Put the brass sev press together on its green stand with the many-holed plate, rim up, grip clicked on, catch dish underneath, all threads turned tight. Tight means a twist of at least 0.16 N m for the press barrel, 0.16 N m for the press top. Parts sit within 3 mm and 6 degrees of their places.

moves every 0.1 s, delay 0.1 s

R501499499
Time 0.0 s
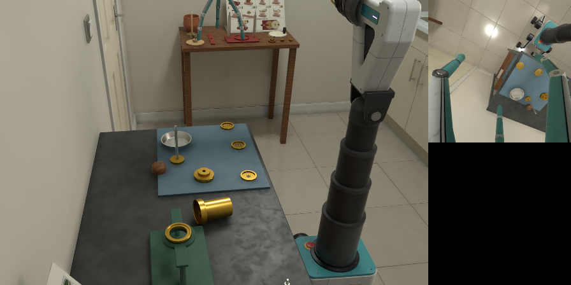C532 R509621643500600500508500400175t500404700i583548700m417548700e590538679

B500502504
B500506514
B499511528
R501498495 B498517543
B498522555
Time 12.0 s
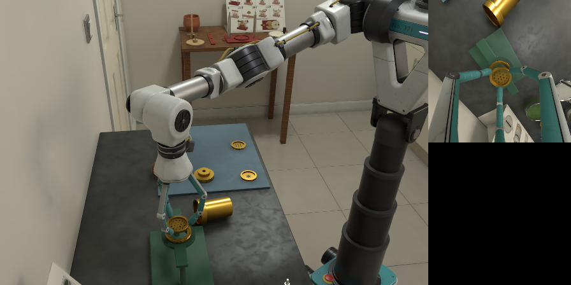C532 R481670433501600501559500419048t500472699i527516699m473516699e526602511

hold
hold
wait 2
R503498502
R504498502
hold
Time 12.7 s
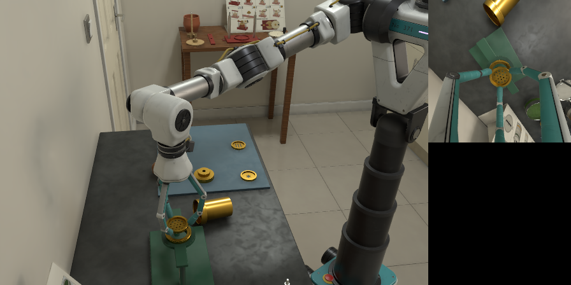C532 R481670433500600500559500420048t500472699i527516699m473516699e526602511

hold
hold
R502505502
R502512504
R502516504
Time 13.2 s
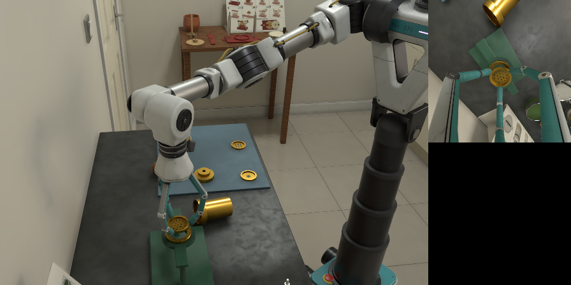C532 R481670433500600500559500419048t500472699i527516699m473516699e526602512

R502516503
R502510501
R502505501t500509498i486493497m514492496
Rt500503499i495498499m505497499
R502501501t500499500i501500500m499500500
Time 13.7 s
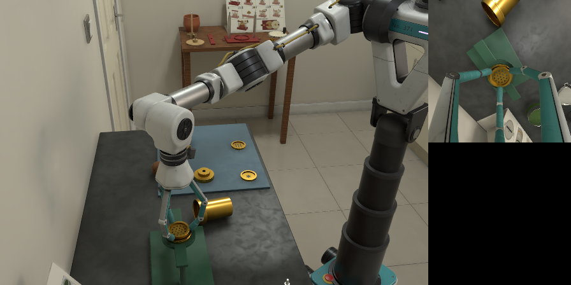C532 R481676434500600500559500420049t500472699i527516699m472516699e526605513

Rt500499500i501501500m499501500
Rt500498500i501501500m498501500
Rt500498500i501501500m497501500
Rt500494500i504502500m495503501
Rt500494500m494503501
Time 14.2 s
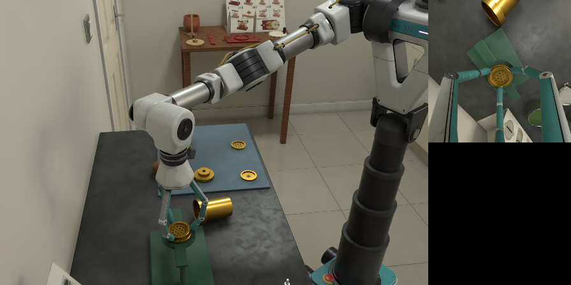C532 R481676435500600500559500419053t500469699i530518699m471517699e526606513

Ri502501500m493503501
R501499500m493503501
R502491501m499500500
R504479503500499502500t500497501i502501500m501500500
R511475514499497504500t500493501i505503501m498502500
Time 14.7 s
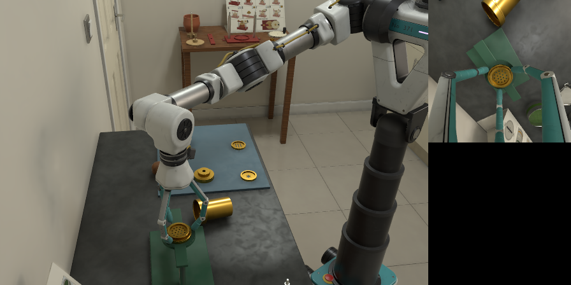C532 R481676435500600500559500420064t500463699i533519699m464520700e526605513

R521479529498494506500i505503500m497502500e484515552
R531489545497493508500t500496500
R538499556497491510500
R543507562497490510500
R545512564497489511500
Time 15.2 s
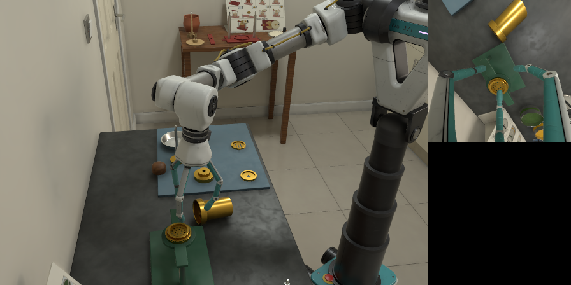C532 R489670448489599496566504425075t500456700i538522699m462522700e521612533

R545516563498489511500
R545520562499490511500
R540522554499491510500
R532522543499492508500
R522518529499494505500
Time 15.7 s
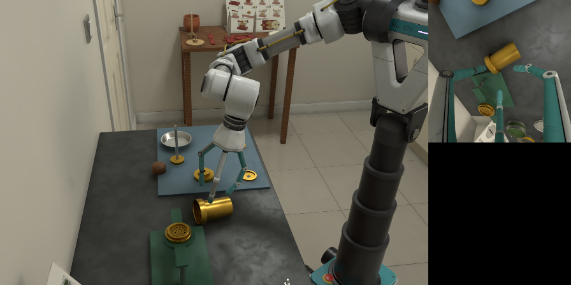C532 R505677472474596490574513434075t500456700i538522699m462522700e522619565

R513511516
hold
hold
R502499500501500500500
hold
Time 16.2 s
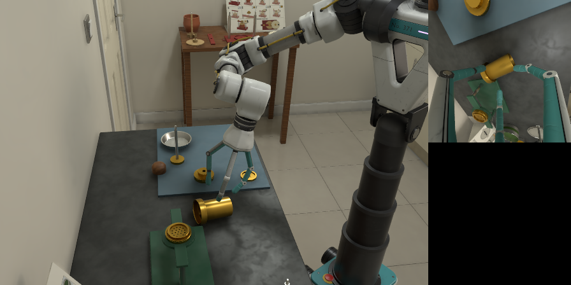C532 R509681477472595488576515437075t500456700i538522699m462522700e524620574

hold
R500512501500499500500
R499526501500498501500
R498537502
R496537499
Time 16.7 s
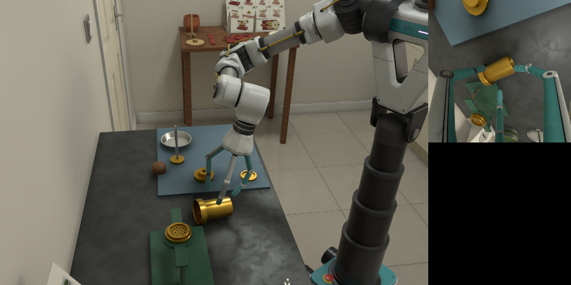C532 R508686478472595489577515438075t500456700i538522699m462522700e525621574

R490528496
R484516492t500502500i499499500m501499500
R484502492t500506499i494496499m507496499
R487492493t500502500i498499500m502499500
R491487495t500504500i496498500m504498500
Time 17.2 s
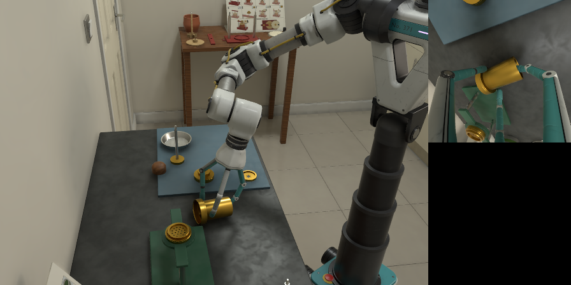C532 R503695476472595489577516439067t500460699i535520699m466520699e526625573

R493485497500500500500t500505500i494497500m506497500
Rt500513498i484490497m515491497
R499492499t500519496i475485494m523487494
R502496500t500517495i476486493m521488493
R504498501t500519496i476487494m522488494
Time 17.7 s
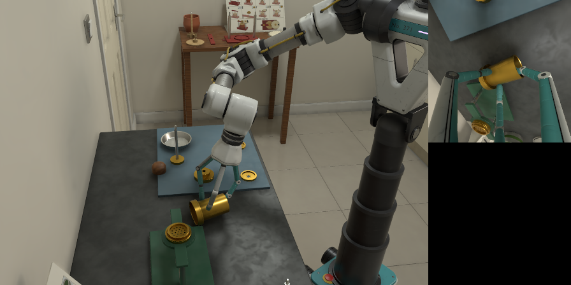C532 R501691475472595488577516439038t500474697i522512697m479512697e525623572

R505500502i482490496m522488494
R506501502i485492497
R507502502m522488492
R508502503t500515496i485492495
R516501506m523488492
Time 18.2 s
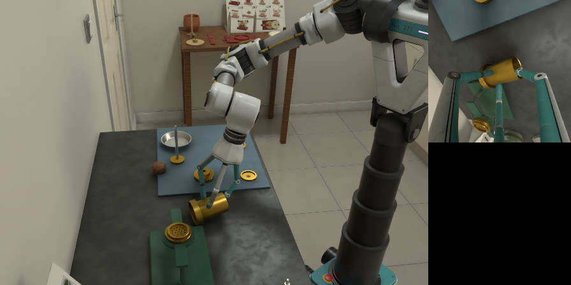C532 R501690475470595488577517438032t500477697i518510697m480510697e525623573

R525501509i483490493m521490493
R533501513
R536501514
R538502515i486491495
R538502515
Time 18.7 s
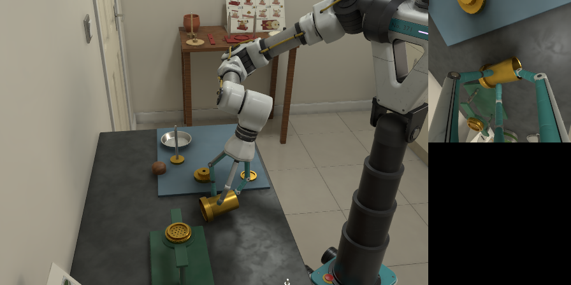C532 R510690479469594487577517438030t500477697i515510696m480509697e526624576

R537502515
R534502513t500512497i489493497m516493495e503500510
R524501509t500504499i496498499m506498499
R513501505t500499500i499500500m500501500
R505501501i500500499m499501500
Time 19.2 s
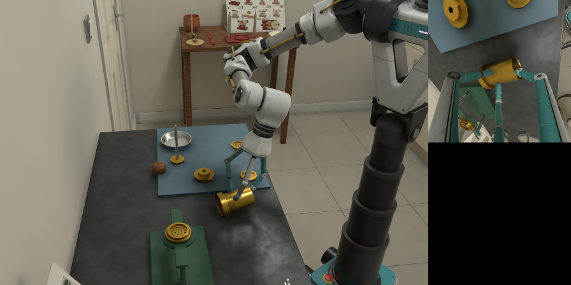C532 R521690483469594487577517438032t500476697i517511697m479509697e528624580

R500500499i499499499m500501500
R495495497501500497500t500499500m500501500
R491491495501500496500t500497500i500499498m498502500
R488488494502500495500t500496500i500500498m496502500
R486487493503500494500t500499500i498499499m499501500
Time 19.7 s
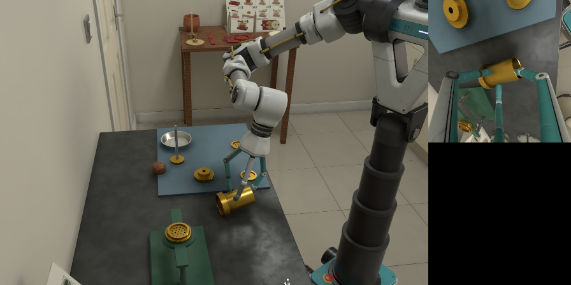C532 R521690483472595488577515439037t500474697i520512697m478510697e527624579

R486487493503500493500t500502500
R486488493503500493500t500498502i505502503m500503502
R486489493503500493500i503501502
R486490493502500494500t500503501i495496500m507498500
R485491493502500494500t500512497i483490495m516491495
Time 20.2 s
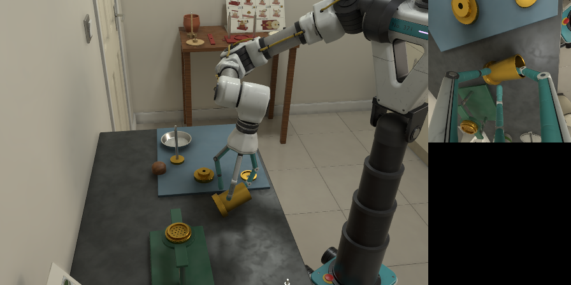C532 R514685480481598493579510439046t500470699i525515699m475514699e525622575

R485493493503500494500t500512497i483490495m515491495
R484494493503500494500t500512496i483490494m515491494
R484495492503500493500t500504499i493495498m505497499
R484496493503500493500t500503499i492495497m506497498
R485496493503500494500t500502499i491496496m507498498
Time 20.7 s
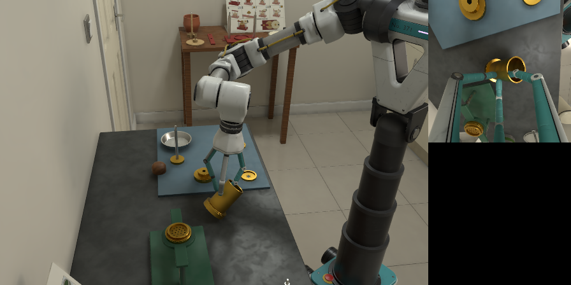C532 R508684478490599496579505439010t500486695i509504695m491503694e523620569

R485497493502500494500t500512497i483491494m515493495
R485498493502500495500t500508499i487494496m511496497
R485499492502500495500t500507499i485494494m513495496
R486501493t500499501i492498497m504501500
R486502493501500498500t500494502i498500499m497504502
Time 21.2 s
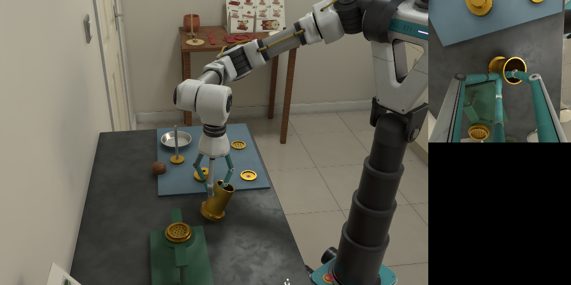C532 R503684476498600499580501439002t500492694i508503696m495500694e522619563

R487501494t500495502i500501500
R491501496t500501500i500499500m500501500
R496501498t500505498i502500500m503498498
Rt500504498i502500500m503498498
Rt500501499i503501501m501499499
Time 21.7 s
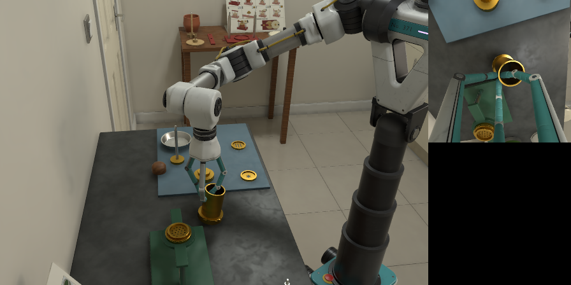C532 R498685474500600500580500439006t500489695i508503696m492502695e521619559

Rt500499500i503502501m499501500
Rt500494501i507504501m494505501
Rt500489503i508506502m489509503
Rt500486504i508506502m487511504
Rt500488504m490509504
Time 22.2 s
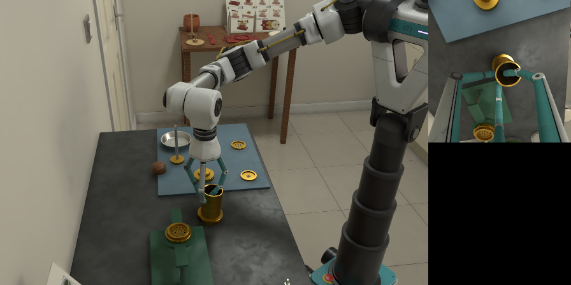C532 R498685473500600500580500440026t500479698i517508698m484508697e521619559

R502497500t500493502i503503501m497503502
R502489500t500500501i504504501
R502480500t500502499i502502500m502499499
R505472501t500499499i505504501m497501500
R509470502t500491499i511506500m490505500
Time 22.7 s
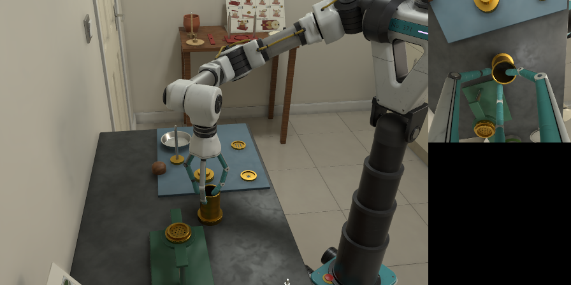C532 R498682474500600500580500440038t500472700i520512699m479513699e521618559

R514474505t500487500i516509501m486508501
R516482506m488507500
R514490505t500495500i507504500
R509495503
hold
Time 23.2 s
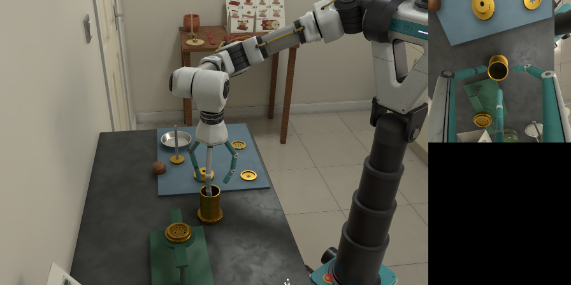C532 R502674475500600500580500439071t500458700i536521700m463521700e520616561

hold
hold
R497505502
R494513503
R493520503
R496524502
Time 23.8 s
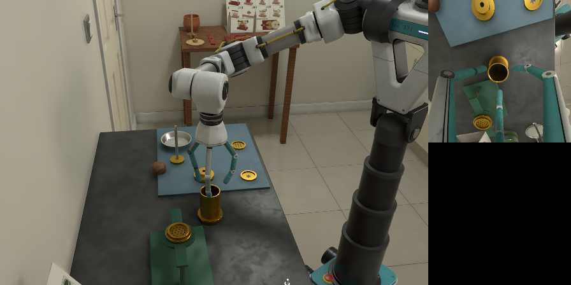C532 R501676476500600500580500439072t500458700i537521699m463521700e520616562

R499524501
R501522500t500503500i498499500m502499500
R502515500t500509500i493496500m507496500
R501508500t500512500i490494500m510494500
Rt500505500i490494500m510494500
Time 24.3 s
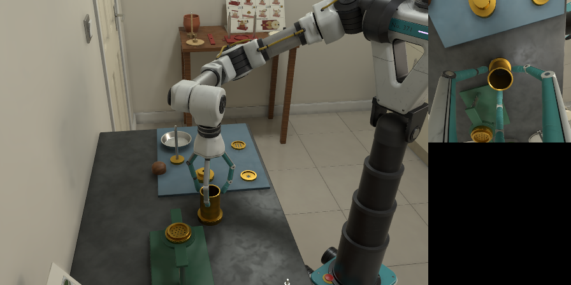C532 R500685477500600500580500439062t500464700i533519700m467519700e522619563

Rt500511498i486492497m514492497
Rt500527491i465480487m533481487
Rt500543483i447470474m552471474
Rt500545481i444468470m555469471
Rt500543483
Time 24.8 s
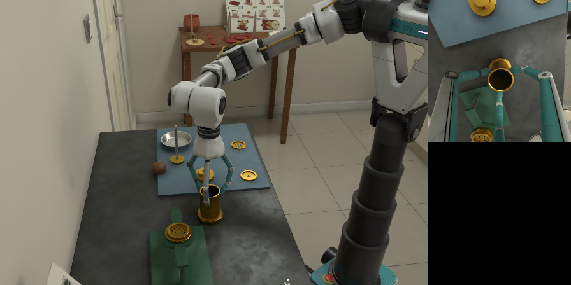C532 R500685477500600500580500439051t500471698i529517699m472516699e522619563

Rt500541484i443467470
hold
Ri444467470
hold
R502492499500496500500
R502480499500490500500
R501463497500479500500m555470471
R499447495500466501500
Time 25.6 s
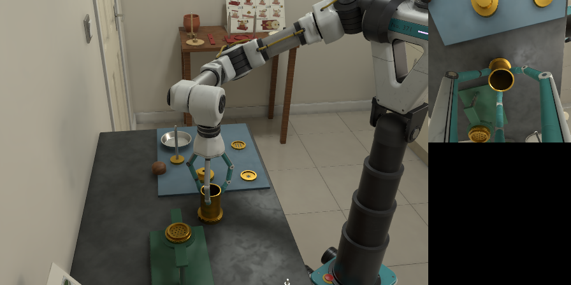C532 R500683477501600500583500444050t500472698i529517699m472516699e522619563

R498437491500455501500
R496434485500449500500
R493437477500447500500e484457476
R489442469500447500500e486456468
R485451460500447500500
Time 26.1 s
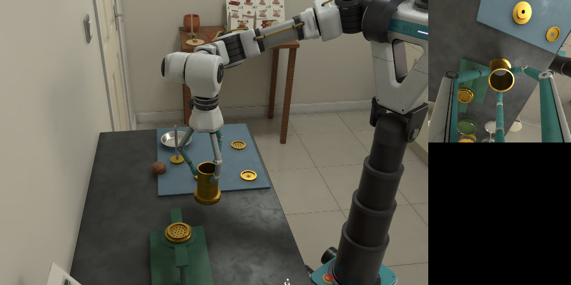C532 R499663472500600500600500496050t500472698i529517699m472516699e516607558

R481461453500446500500
R479473447500446500500t500540485i443468470m555471471
R477484443499446501500
R477494442499447501500
R478503442499447501500
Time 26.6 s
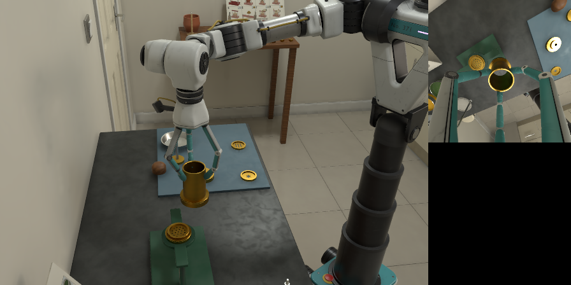C532 R490649452501600500572499569050t500472698i529517699m472517699e515593538

R480509448499451501500
R484512458499459501500
R490510472499471501500
R495505486
hold
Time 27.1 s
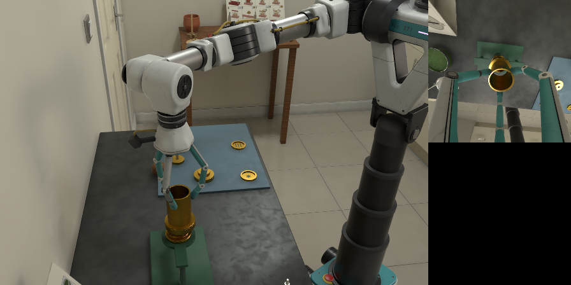C532 R482653434501600501523499597050t500472698i529517699m472517699e521587515

hold
R502497500500499501500
Rm556471471
hold
R503497500
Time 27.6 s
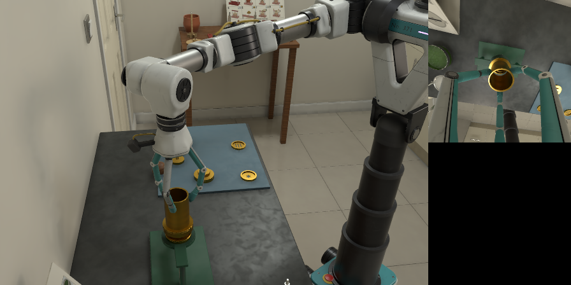C532 R482654433500600500519500598050t500472698i529517699m473517699e522587513

R502499501
R502502501
R502504501
R503504500
R503504500
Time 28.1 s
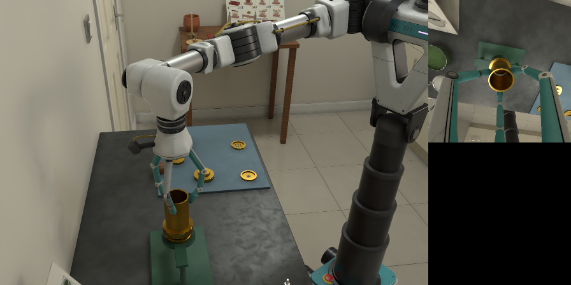C532 R482655433500600500519500598050t500472698i529517699m473517699e522588513

R503504500t500539486i442469470m556471471
R502504501
R502504501
R502504501
R502504500
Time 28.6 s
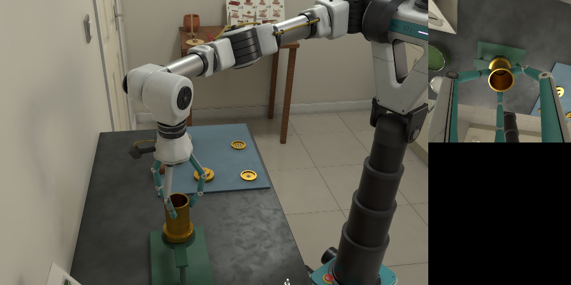C532 R482658433500600500519500598050t500472698i529517699m473517699e522589513

R502504501i442469468m556473471
Ri442469469
R502497501
hold
hold
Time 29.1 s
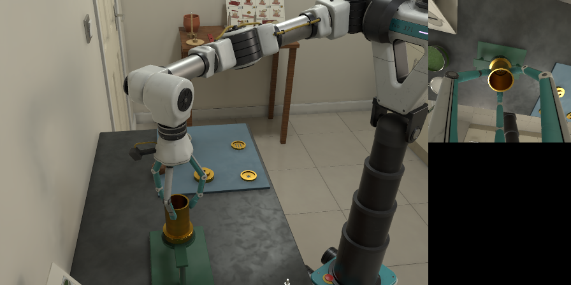C532 R482659433500600500519500598050t500471698i529517699m473517699e522589513

hold
hold
hold
R502497502499522500500
R502497502499544500500
R501497502500562500500
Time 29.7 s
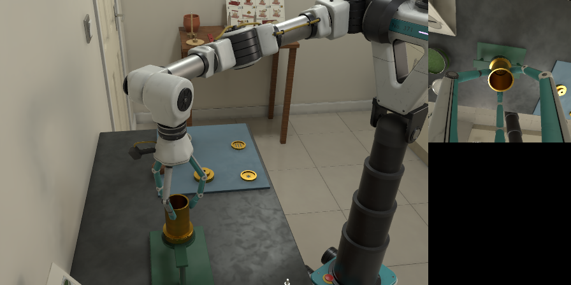C532 R482659433500600500528500596050t500471698i530517699m473517699e522589513

R501497502500569500500
R501498502500571500500
R501498502500572501500t501539486i441471469m556472471
R502497502500572501500
R502497502500572500500
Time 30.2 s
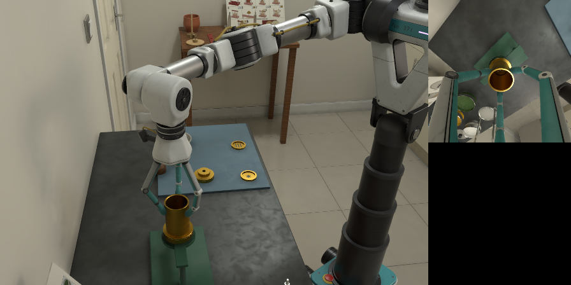C532 R481659433500600500590500544050t500471698i529517699m473517699e522590513

R502497502500573500500
R502497502500572500500
R503497502500572501500
R503498502500572501500
R503497501500572501500e502506497
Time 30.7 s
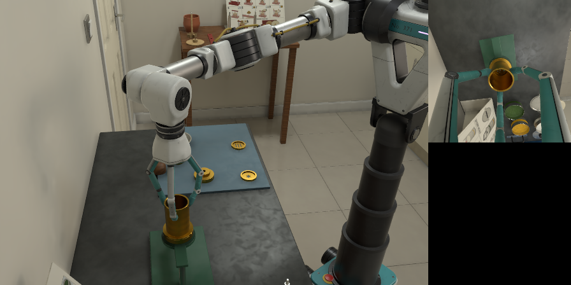C532 R481659434500600500581500441050t500471698i529517699m472517699e522591514

R503497501500572500500
R503497501500572500500
R503499501500569500500t500529491i454476480m544478481
R503499500500556501500t500510498i483491496m516492496
R503499500500539501500t500499500i500501500m499500500
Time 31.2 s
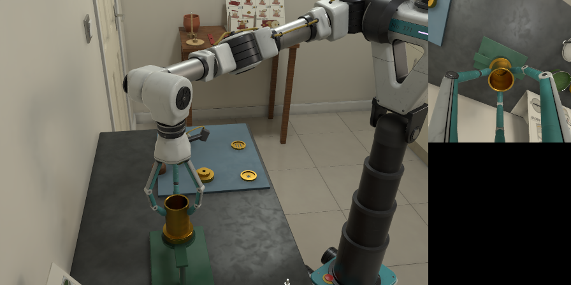C532 R481659434500600500497500400051t500471698i530517699m473517699e522593514

R502499500501522500500t500499500i500501500m499501500
R502499500501506500500t500499500i501501500m499501500
R501499500500480500500t500499500i501501500m499501500
R501499499500455500500t500497500i502502500m497501500
R500499499500437500500m497501500
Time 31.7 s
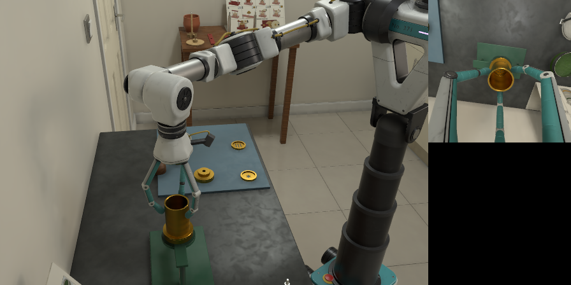C532 R481659434500600500483500402057t500468698i532519699m470519699e522594514

R501499499500428500500i501501500m498501500
R501499499500425500500t500497500m499500500
R502499499500424500500t500497501i500499500
R502498499500424500500t500497501
R502498499500424500500m499500500
